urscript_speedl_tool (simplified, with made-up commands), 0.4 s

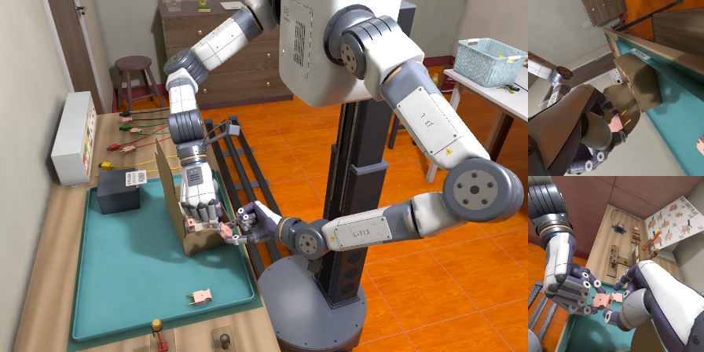R -100 612 667, 25 97 0, 6 -1 -100, 22, tips 15 21 124, 15 73 125, 7 43 75, -10 40 66, -21 39 59. L -72 654 668, -95 31 -6, 6 -1 -100, 14, tips 16 -27 124, 15 -67 125, 7 -45 62, -10 -43 56, -22 -41 51. Base. Camera 792, 1 59 81, 100 -1 0

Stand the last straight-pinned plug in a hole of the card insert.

right: speedl(in_tool([-0.002, 0.000, 0.045, 0.02, 0.05, -0.02]), a=5)
right: rq_move(212)
right: set_thumb([0.000, 0.011, 0.000])
right: set_index([0.000, -0.010, 0.000])
right: set_middle([0.000, 0.000, 0.000])
right: set_ring([0.000, 0.000, 0.000])
right: set_little([0.000, 0.000, 0.000])
left: speedl(in_tool([0.000, 0.000, 0.000, 0.00, 0.00, 0.00]), a=5)
left: rq_move(255)
left: set_thumb([0.000, 0.000, 0.000])
left: set_index([0.000, 0.000, 0.000])
left: set_middle([0.000, 0.000, 0.000])
left: set_ring([0.000, 0.000, 0.000])
left: set_little([0.000, 0.000, 0.000])
set_base([0.000, 0.000, 0.000])
